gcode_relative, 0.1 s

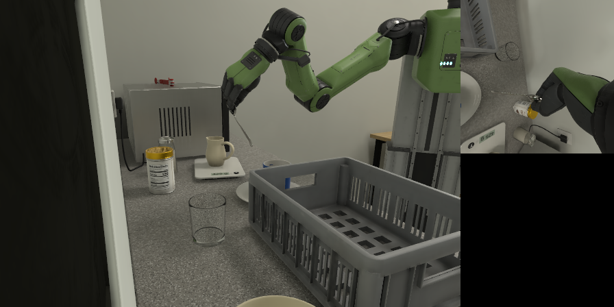R 542 -541 271, -31 -53 -79, 94 -31 -16, 0, tips 16 40 123, 17 54 124, 7 45 63, -10 43 56. Camera 1246 -238 362, -88 -39 -27, -40 92 -1

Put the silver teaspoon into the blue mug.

G91 G1 X-0.8 Y4.8 Z-3.3 A-0.2 B2.4 C2.4 S0.0
